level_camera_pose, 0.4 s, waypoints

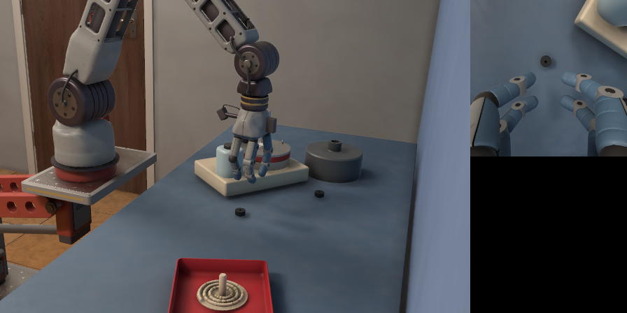R 51 440 1115, -1 100 1, 49 0 87, 31, tips 18 -24 147, 18 24 147, -18 23 147, -18 -23 146. Camera 551, 1 34 94, 100 -4 0
R513610529499600501549500587031t500500500i500500500m500500500r500500500

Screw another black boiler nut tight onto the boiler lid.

R512629528500600501549500587032t500499500
